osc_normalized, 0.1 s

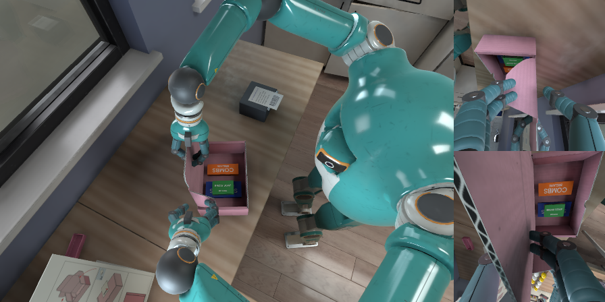R 523 36 219, 10 22 -97, -99 3 -10, 0, tips 0 -8 145, 12 6 146, -12 6 146. L 510 161 183, 0 -66 -75, 100 0 1, 42, tips 0 31 146, 12 -30 147, -12 -27 146. Base. Camera 406 337 824, 3 -47 -88, -100 1 -4

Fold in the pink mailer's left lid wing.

[0.000, 0.000, 0.000, 0.000, 0.000, 0.000, 1.00, 0.000, 0.000, 0.000, 0.000, 0.000, 0.000, 0.000, 0.000, 0.000, -0.010, -0.065, 0.001, -0.045, -0.002, 0.004, 0.45, 0.000, -0.019, 0.000, 0.000, 0.016, 0.000, 0.000, 0.026, 0.001, 0.000, 0.000, 0.000]
